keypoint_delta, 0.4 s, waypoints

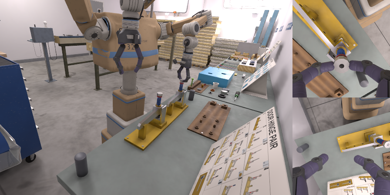R -55 164 604, 0 100 0, 80 0 61, 50, tips 0 -33 146, 0 33 147. L 252 305 938, -3 100 0, -30 -1 95, 23, tips 0 21 130, 0 -19 130. Base. Camera 1311, 3 42 91, 100 -8 0

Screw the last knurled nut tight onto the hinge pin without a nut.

R500500500497500497503500503t500499499i500500500 L500502500506499487494499514t500496498i500508497 B500500500
